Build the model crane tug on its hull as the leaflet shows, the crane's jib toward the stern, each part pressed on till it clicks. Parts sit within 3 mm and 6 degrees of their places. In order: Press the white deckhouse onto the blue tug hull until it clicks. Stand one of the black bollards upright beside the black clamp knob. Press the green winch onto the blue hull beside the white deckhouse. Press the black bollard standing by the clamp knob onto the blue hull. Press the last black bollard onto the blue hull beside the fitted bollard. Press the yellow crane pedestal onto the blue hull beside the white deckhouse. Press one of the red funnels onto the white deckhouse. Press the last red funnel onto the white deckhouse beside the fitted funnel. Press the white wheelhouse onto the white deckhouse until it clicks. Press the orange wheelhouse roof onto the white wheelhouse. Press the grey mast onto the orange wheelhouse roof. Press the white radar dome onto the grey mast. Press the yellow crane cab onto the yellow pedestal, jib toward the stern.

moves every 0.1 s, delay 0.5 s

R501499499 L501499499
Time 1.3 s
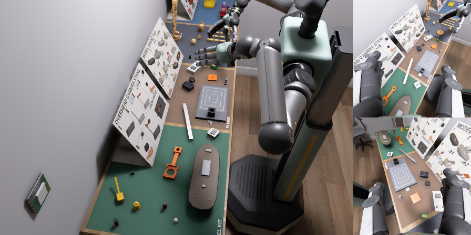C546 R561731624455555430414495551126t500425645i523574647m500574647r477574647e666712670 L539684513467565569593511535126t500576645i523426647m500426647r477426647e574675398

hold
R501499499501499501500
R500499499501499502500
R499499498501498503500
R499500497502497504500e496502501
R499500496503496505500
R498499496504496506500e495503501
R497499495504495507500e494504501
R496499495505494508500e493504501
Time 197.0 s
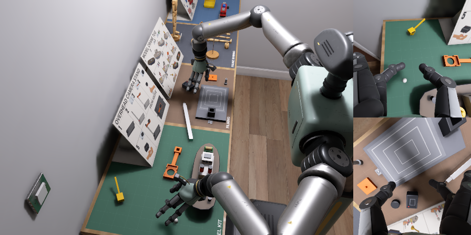C546 R537776587511599490433500426073t500454645i523603629m500545646r477602629e596676580 L498763402433571523533501594029t500524644i523400632m500477646r477398630e559681315

R518507534504525501500
R517508528504523501500
R513508521504520501500
R512508516503517500500
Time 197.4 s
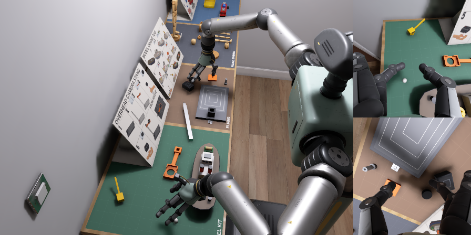C546 R544781607503600493407500462073t500454645i523603629m500545646r477602629e606681584 L498763402433571523533501594029t500524644i523400632m500477646r477398630e559681315

R508507510503512500500
R506507505502509500500
R503504501501505500500
hold
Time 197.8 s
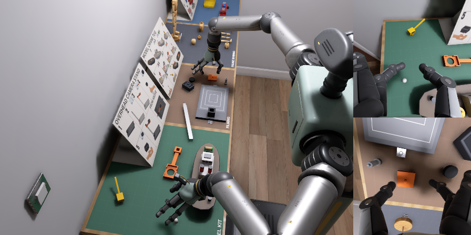C546 R552785621500600499400500500073t500454645i523603629m500545646r477602629e611686585 L498763403433571523533501594029t500524644i523400632m500477646r477398630e559681315

R501499499
hold
hold
hold
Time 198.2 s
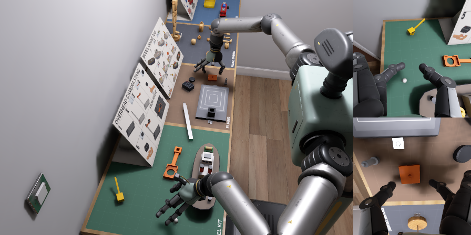C546 R554788624500600501401500511073t500454645i523603629m500545646r477602629e611688585 L498763403433571523533501594029t500524644i523400632m500477646r477398630e559681315

R501498498
R500498497
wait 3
R503500495t500503500m500496500
R504503492499499500500t500501500m500497500
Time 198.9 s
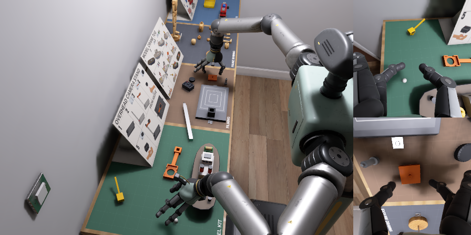C546 R554788624500600501401500511073t500454645i523603629m500545646r477602629e612688586 L498763403433571523533501594029t500524644i523400632m500477646r477398630e559681315

R503510494t500505500i500497503m500492500r500497502
R501515497t500502500i500499500m500498500r500501500
R501513499m500497500
R501507499t500505500i500499501m500493500r500499501
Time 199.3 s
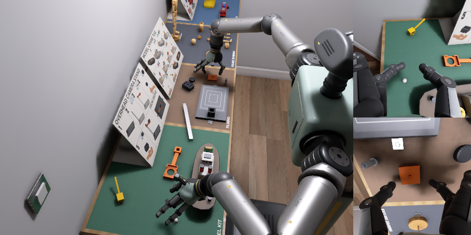C546 R554789622500600501401500511071t500455645i523603629m500543646r477602629e612688586 L498763402433571523533501594029t500524644i523400632m500477646r477398630e559681315

R501502499t500502500i500504496m500501500r500501499
Rt500501500i500504496m500502500
hold
hold
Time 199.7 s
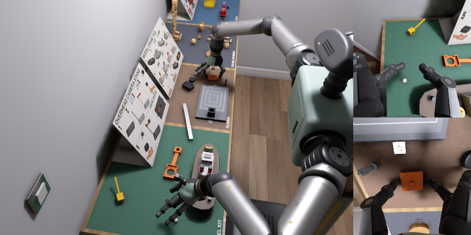C546 R554794621500600500401500510065t500457645i523600632m500539646r477602630e611690586 L498763402433571523533501594029t500524644i523400632m500477646r477398630e559681315

Rt500502500m500498500
Rt500505500m500495500
hold
Rt500505500m500495500
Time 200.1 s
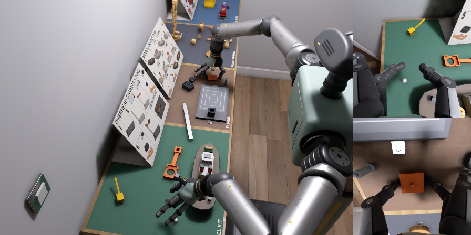C546 R554795621500600500401500510063t500459645i523599633m500540646r477603629e611690585 L498763402433571523533501594029t500524644i523400632m500477646r477398630e559681315

Rt500505500m500495500
Rt500505500m500495500
Rt500505500m500495500
Rt500505500m500495500
Rt500503499i500504497m500496499r500499501
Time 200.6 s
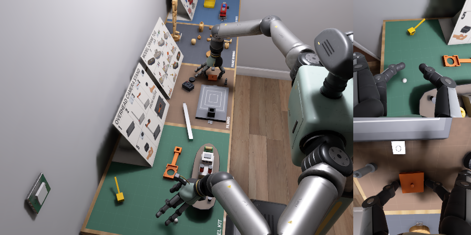C546 R554795621500600500401500510055t500462645i523599633m500535646r477603629e611690585 L498763402433571523533501594029t500524644i523400632m500477646r477398630e559681315

Rt500506499i500501499m500491498r500497503
Rt500508498i500497502m500488497r500494505
Ri500493505r500494505
Rt500509499i500494505m500488498r500494505
Ri500493505r500494505
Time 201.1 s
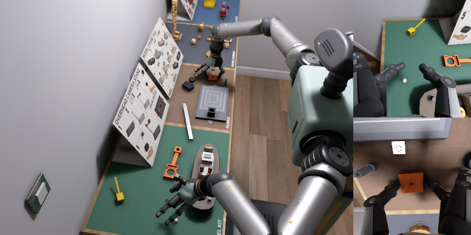C546 R554794621500600500401500510049t500465645i523599632m500531647r477603629e611690585 L498763402433571523533501594029t500524644i523400632m500477646r477398630e559681315

Ri500493504r500493505
R501498499i500493504r500493504
R500491498500498500500i500493504r500493504
R499482495500494500500t500508498i500493504r500493504
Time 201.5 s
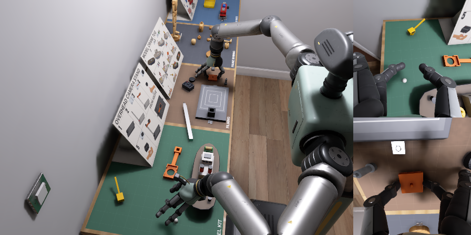C546 R554795621500600500401500510047t500465645i523595635m500530646r477597634e611690585 L498763402433571523533501594029t500524644i523400632m500477646r477398630e559681315

R497475488499488500500i500493504r500493504
R495470478498483500500i500494503r500493504
R491469465497477500500r500494503
R489472454497472499500
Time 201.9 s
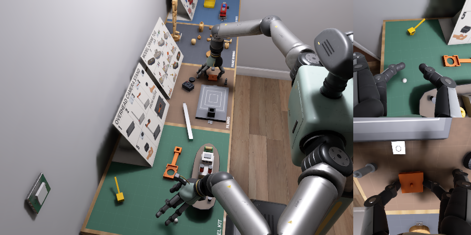C546 R554793621500600500400500509047t500466645i523587640m500531647r477588640e612689586 L498763403433571523533501594029t500524644i523400632m500477646r477398630e559681315

R489477446497470498500
R489481441497468498500
R491486439496468498500
R492488438497469498500
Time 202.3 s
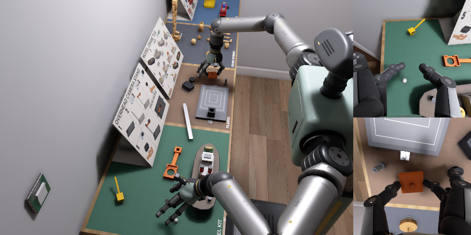C546 R552782612500600497401500483047t500466645i523580644m500531647r477581644e615686586 L498763403433571523533501594029t500524644i523400632m500477646r477398630e559681315

R493490436498468498500e478487494
R494491436498468498500e474483492
R494491436498469499500e471485490
R495492436498469499500e468481487
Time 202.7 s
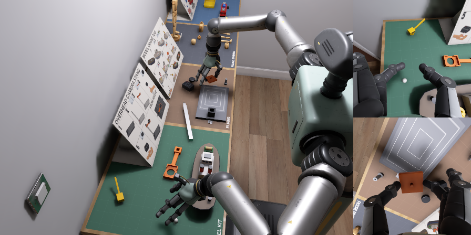C546 R547773588505600494420500440047t500466645i523579645m500531647r477579645e614683586 L498763402433571523533501594029t500524644i523400632m500477646r477398630e559681315

R496493436499468499500e463480483
R497493437500469500500e463483481
R497493435499469500500e461485478
R497493436499468501500e459486473
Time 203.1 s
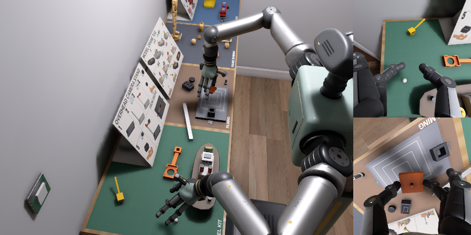C546 R545770560510599496457501410047t500466645i523579645m500531647r477579645e604677583 L498763402433571523533501594029t500524644i523400632m500477646r477398630e559681315

R497493436499468501500e459487470
R497493435498468501500e459488465
R497494436498469501500e461490463
R497494436498469502500e462491458
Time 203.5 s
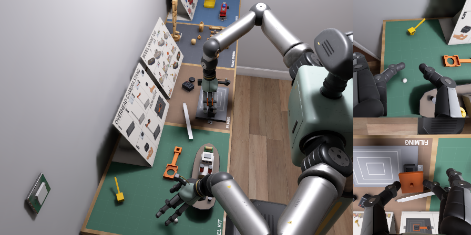C546 R543766529512599502510500400047t500466645i523579645m500531647r477579645e588669574 L498763402433571523533501594029t500524644i523400632m500477646r477398630e559681315

R496494437498469502500e465492455
R496494438497469502500e469493452
R495495440496470502500e474495454
R495496445497472502500e479495458
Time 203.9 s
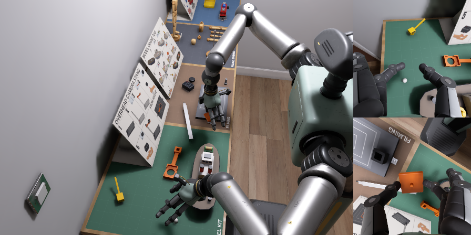C546 R542764505509599505551500414047t500466645i523579645m500531647r477579645e571664559 L498763402433571523533501594029t500524644i523400632m500477646r477398630e559681315

R496498453497475502500e484497463
R497499462497479501500
R497500469497482501500
R497502476497486501500
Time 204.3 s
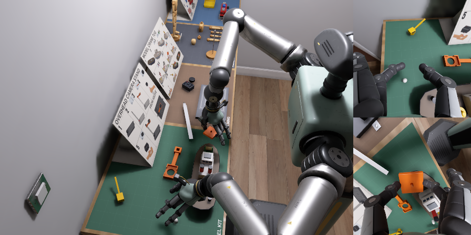C546 R540762477504600505584499446047t500466645i523579645m500531647r477579645e557660538 L498763402433571523533501594029t500524644i523400632m500477646r477398630e559681315

R498504483498491501500
R499505489
R500503494
R501500499499500500500
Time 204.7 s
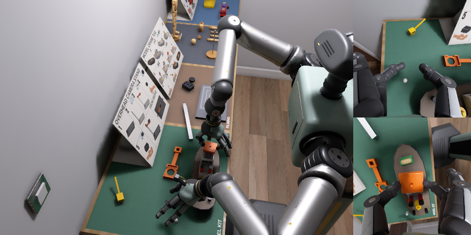C546 R537762458502600501598499479047t500466645i523579645m500531647r477579645e552659524 L498763402433571523533501594029t500524644i523400632m500477646r477398630e559681315

R501499501
hold
hold
hold
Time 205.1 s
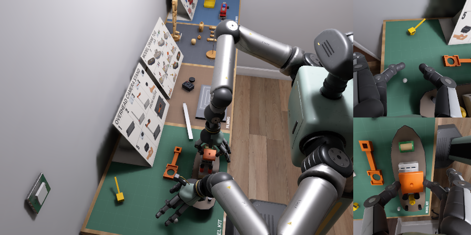C546 R537764453501600501599499485047t500466645i523579645m500531647r477579645e550661519 L498763402433571523533501594029t500524644i523400632m500477646r477398630e559681315

R501500502
hold
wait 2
R500500503501500500500
R498501505
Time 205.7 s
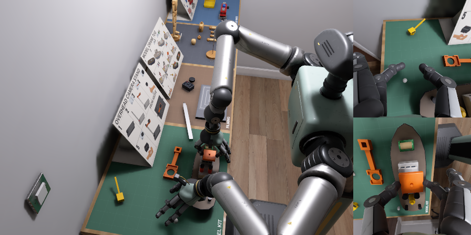C546 R537764453502600500599498485047t500466645i523579645m500531647r477579645e550661519 L498763402433571523533501594029t500524644i523400632m500477646r477398630e559681315

R498501505
R499501505
R500501503
hold
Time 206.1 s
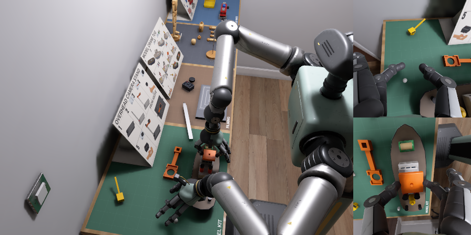C546 R536764454502600500599498485047t500466645i523579645m500531647r477579645e550661519 L498763402433571523533501594029t500524644i523400632m500477646r477398630e559681315

hold
hold
R501501500
R501503500
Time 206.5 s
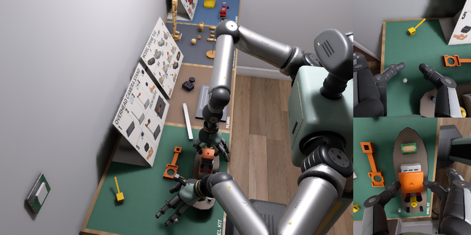C546 R535765456502600501599498485047t500466645i523579645m500531647r477579645e550662520 L498763402433571523533501594029t500524644i523400632m500477646r477398630e559681315

R501504500
R501503501
R502502501
hold
hold
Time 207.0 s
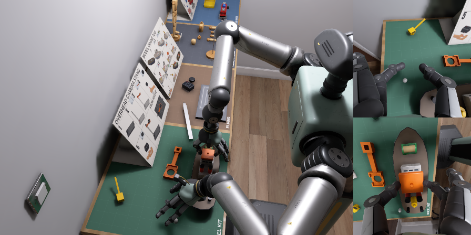C546 R535766455502600501599498485047t500466645i523579645m500531647r477579645e550662520 L498763402433571523533501594029t500524644i523400632m500477646r477398630e559681315

R501499501500495500500
R501496501500490500500
R501495501500484500500
R502495500500479500500t500507499i500499500m500487496r500499501
R502496500500475500500e502490494
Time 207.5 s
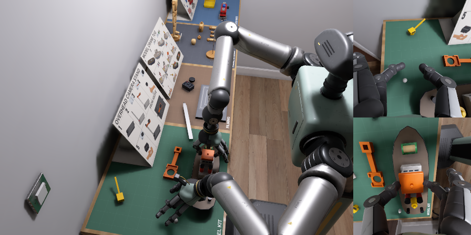C546 R535766455502600501599499485047t500466645i523579645m500531647r477579645e550662520 L498763402433571523533501594029t500524644i523400632m500477646r477398630e559681315

R501496501500471500500
R501497501500470500500
R501498501500470500500
R501499501500470500500
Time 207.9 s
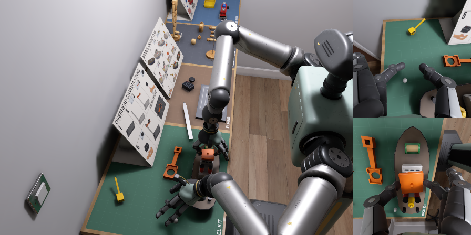C546 R535765455502600501600498503047t500466645i523579645m500531647r477579645e550660519 L498763402434571523533501594029t500524644i523400632m500477646r477398630e559681315

R501499501500470500500
R501499501500469500500
R501499501499470500500e503492494
R501499501499473500500
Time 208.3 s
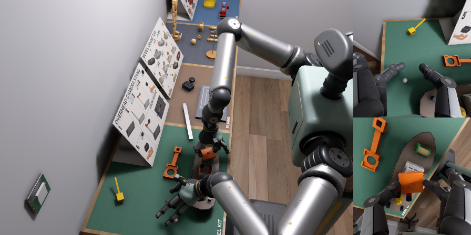C546 R535764455502600502590497545047t500465645i523578645m500530646r477578645e551656517 L498763402433571523533501594029t500524644i523400632m500477646r477398630e559681315

R501499501500476500500
R501500501500479500500
R501500501500481500500
R501500501500485500500
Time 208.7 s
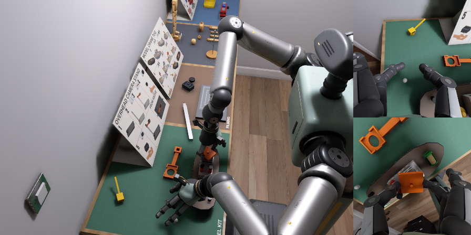C546 R535764455502600503560497580047t500465645i523578645m500530646r477578645e552653515 L498763402433571523533501594029t500524644i523400632m500477646r477398630e559681315

R501500501500489500500
R501500501500494500500
hold
hold
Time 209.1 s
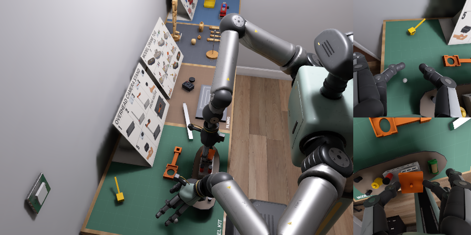C546 R535764456501600503529497596047t500465645i523578645m500530646r477578646e553651514 L498763402433571523533501594029t500524644i523400632m500477646r477398630e559681315

R502501501498500500500
R502503501
R502504502498500500500
R501504501
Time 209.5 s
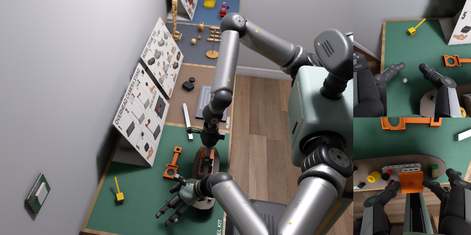C546 R535764456501600504515496599047t500465645i523578645m500530646r477578646e553650513 L498763402433571523533501594029t500524644i523400632m500477646r477398630e559681315

R501504501
R501503501
hold
hold
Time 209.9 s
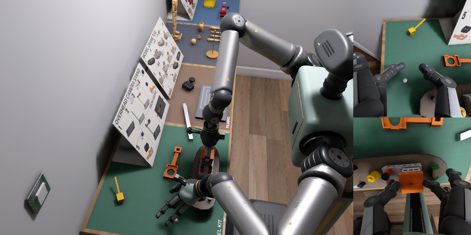C546 R535765456501600502515498599047t500465645i523578645m500530646r477578646e553651515 L498763402433571523533501594029t500524644i523400632m500477646r477398630e559681315

R501501501m500489498r500501499
R501502500t500506499m500491498
R501503500i500502499m500492499r500502499
R501504501t500505500i500504498m500492499r500503498
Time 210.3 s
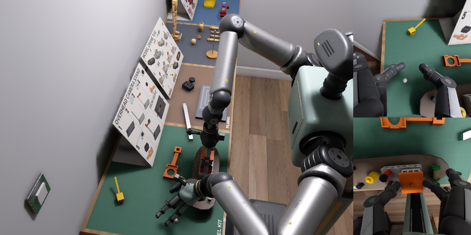C546 R535767456501600501515499599047t500465645i523578645m500530646r477578646e553652515 L498763402433571523533501594029t500524644i523400632m500477646r477398630e559681315

Rt500504500i500505498m500493499r500505498
Ri500506497r500505497
Ri500506497r500506497
Rm500494499
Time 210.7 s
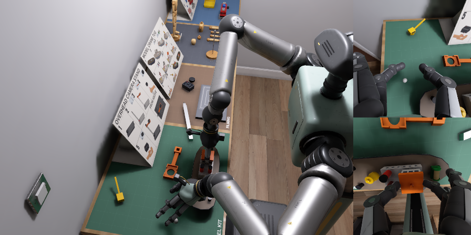C546 R535767456501600501515499599047t500466645i523578645m500531646r477579645e552653515 L498763402433571523533501594029t500524644i523400632m500477646r477398630e559681315

Rt500508499i500505497m500489498r500505497
R502503501t500521495i500504498m500470490
R502506501t500535487i500501500m500452476r500501499
R501507501t500542481i500496502m500444465r500496502
